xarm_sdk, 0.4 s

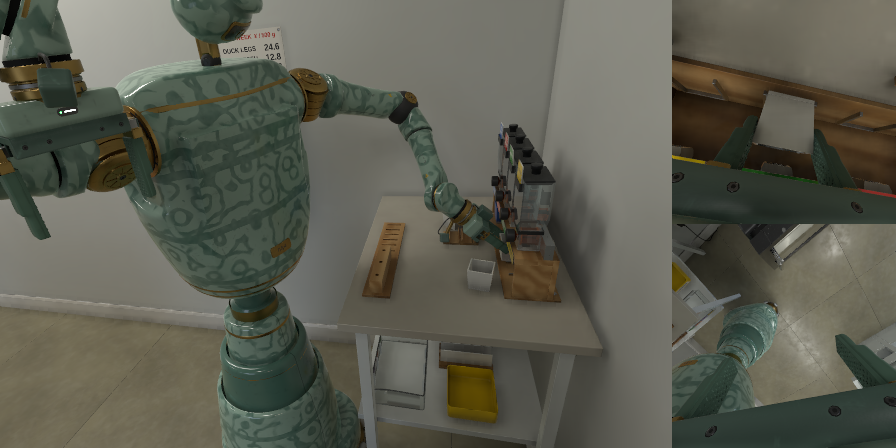R 250 -341 456, 0 0 -100, 0 -100 0, 110. L 488 472 53, 72 30 -62, -39 92 0, 57. Base. Camera 730 -490 610, -58 68 -45, 79 61 -10
right.set_servo_cartesian([249.7, -341.0, 455.5, -179.9, 0.2, -0.1])
right.set_gripper_position(850)
left.set_servo_cartesian([488.1, 472.3, 53.0, 179.9, 51.8, -157.3])
left.set_gripper_position(443)
base.move(0.0, 0.0, 0.0)

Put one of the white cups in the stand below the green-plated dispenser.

right.set_servo_cartesian([249.6, -341.0, 455.5, -179.9, 0.2, -0.1])
left.set_servo_cartesian([496.8, 475.9, 49.1, 179.9, 51.9, -157.3])
left.set_gripper_position(404)
base.move(0.2, 0.1, 0.0)
